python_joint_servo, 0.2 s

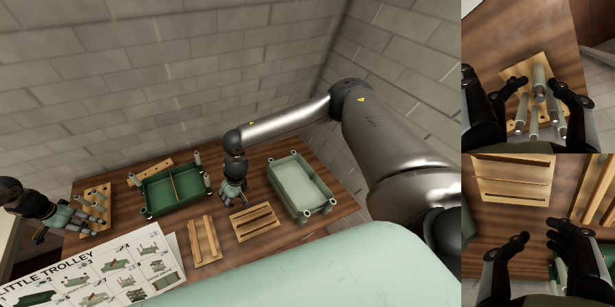R joints 84 29 -113 113 -68 -15 67, 411 -118 162, 1 0 -100, -26 97 0, 27, tips 0 -23 145, 23 22 147, 0 22 147, -23 21 146. L joints 82 57 -124 71 -49 8 -5, 505 510 90, 1 0 -100, 41 91 0, 32, tips 0 26 145, 23 -101 130, 0 -24 147, -23 -98 133. Torso joints 811. Base. Camera 128 -19 831, 59 -17 -79, -28 -96 0
right.servo_j([1.464, 0.511, -1.965, 1.971, -1.184, -0.269, 1.168])
right.gripper.move(0.027)
right.move_thumb(0.000, -0.023, 0.145)
right.move_index(0.023, 0.022, 0.147)
right.move_middle(0.000, 0.022, 0.147)
right.move_ring(-0.023, 0.021, 0.146)
left.servo_j([1.430, 0.995, -2.168, 1.244, -0.854, 0.134, -0.092])
left.gripper.move(0.032)
left.move_thumb(0.000, 0.026, 0.145)
left.move_index(0.023, -0.101, 0.130)
left.move_middle(0.000, -0.024, 0.147)
left.move_ring(-0.023, -0.098, 0.133)
torso.move(0.811)
base.move(0.000, 0.000, 0.000)

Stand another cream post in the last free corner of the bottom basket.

right.move_index(0.023, 0.021, 0.146)
right.move_middle(0.000, 0.021, 0.146)
right.move_ring(-0.023, 0.022, 0.146)
left.servo_j([1.429, 0.994, -2.169, 1.240, -0.853, 0.136, -0.094])
left.gripper.move(0.033)
left.move_index(0.023, -0.103, 0.130)
left.move_middle(0.000, -0.025, 0.147)
left.move_ring(-0.023, -0.103, 0.128)
